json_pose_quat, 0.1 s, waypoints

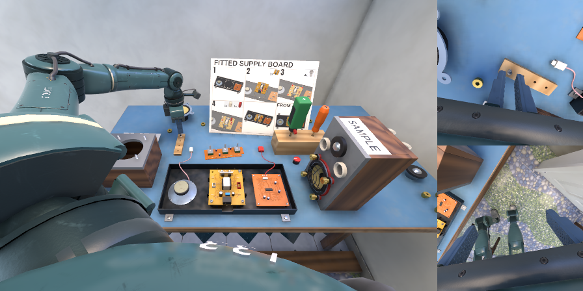R 420 -181 308, 0 0 -100, 0 -100 0, 110. L 434 541 53, -1 0 -100, -58 -81 0, 16. Base. Head 40 45. Camera 92 52 524, 55 45 -70, 64 -77 0
{"right": {"position": [0.420, -0.181, 0.308], "rotation": [0.000, -1.000, 0.000, 0.000], "gripper": 0.110}, "left": {"position": [0.434, 0.541, 0.053], "rotation": [0.001, 0.952, -0.305, -0.005], "gripper": 0.016}, "base": [0.000, 0.000, 0.000], "head": [0.693, 0.779]}

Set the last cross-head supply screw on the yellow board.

{"right": {"position": [0.421, -0.181, 0.308]}, "left": {"position": [0.434, 0.541, 0.037], "rotation": [-0.001, 0.952, -0.307, -0.004]}, "head": [0.681, 0.770]}
